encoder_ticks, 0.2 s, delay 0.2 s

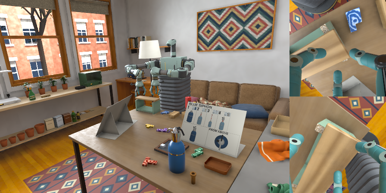R joints 84 46 -94 113 -127 102 39, 433 -218 187, 0 1 -100, -100 5 1, 93, tips 0 -75 146, 39 23 147, -38 22 146. L joints 80 14 -83 98 -138 118 131, 447 3 215, 0 0 -100, 4 100 0, 50, tips 0 33 147, 29 -16 147, -28 -16 146. Torso joints 412. Base. Camera 2078 1041 705, -78 -57 -26, -57 82 -7
3008,2577,981,3339,598,3207,2488,93,0,-75,146,39,23,147,-38,22,146,2963,2208,1105,3168,478,3394,3538,50,0,33,147,29,-16,147,-28,-16,146,412,0,0,2048

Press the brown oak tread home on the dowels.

3010,2578,979,3337,597,3208,2485,44,0,-50,146,21,12,143,-21,12,143,2931,2160,1089,3134,451,3372,3563,50,0,33,146,29,-16,147,-29,-16,147,412,0,0,2048
